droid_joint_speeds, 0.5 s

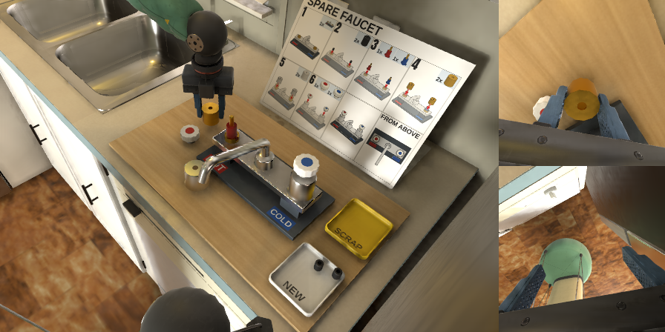R joints -7 27 -11 132 28 -115 29, 467 -275 981, 0 0 -100, 0 -100 0, 110. L joints 79 44 -108 98 -103 65 -67, 752 231 976, 0 0 -100, 82 -57 0, 42. Torso joints 944. Base. Camera 451 -398 1575, 37 54 -75, 85 -53 3

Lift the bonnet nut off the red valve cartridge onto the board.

[0.00, 0.00, 0.00, 0.00, 0.00, 0.00, 0.00, 0.00, 0.01, -0.05, -0.11, -0.05, 0.00, -0.09, -1.32, 0.71, -0.002, 0.000, 0.000, 0.000]
